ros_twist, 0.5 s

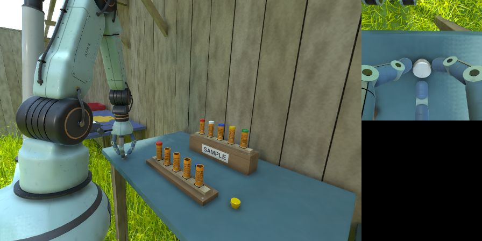R 205 175 32, 0 0 -100, 49 87 -1, 32, tips 0 -24 147, 21 12 147, -21 12 147. Base. Camera -57 -517 346, 64 74 -22, 76 -65 2

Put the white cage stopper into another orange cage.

twist: {linear: {x: 0.001, y: 0.000, z: -0.020}, angular: {x: 0.00, y: 0.00, z: 0.00}}
gripper: {position: 0.009}
thumb: {thumb_x: 0.000, thumb_y: 0.016, thumb_z: -0.004}
index: {index_x: -0.016, index_y: -0.009, index_z: -0.005}
middle: {middle_x: 0.014, middle_y: -0.009, middle_z: -0.005}
cmd_vel: {linear: {x: 0.000, y: 0.000}, angular: {z: 0.000}}
